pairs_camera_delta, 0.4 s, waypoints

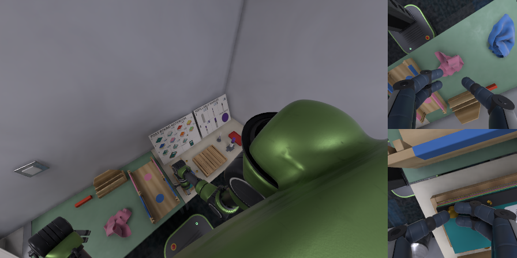R -60 432 954, 0 63 77, -47 -68 56, 7, tips 0 -12 128, 12 11 131, -12 12 130. L -498 469 558, 0 64 77, -100 5 -4, 32, tips 0 25 145, 12 -24 147, -12 -24 147. Base. Head -39 50. Camera 1814, 0 -64 -77

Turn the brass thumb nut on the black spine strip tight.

R: position x=-1 y=+0 z=+1 rotation rx=-0.5 ry=+42.3 rz=+51.3 grip=-7 thumb thumb_x=+0 thumb_y=+2 thumb_z=+0 index index_x=+0 index_y=-4 index_z=-3 middle middle_x=+0 middle_y=-4 middle_z=-2 | L: position x=+0 y=+0 z=+0 grip=+1 thumb thumb_x=+0 thumb_y=+0 thumb_z=+0 index index_x=+0 index_y=+0 index_z=+0 middle middle_x=+0 middle_y=+0 middle_z=+0 | base forward=+0 left=+0 turn_left=+0.0
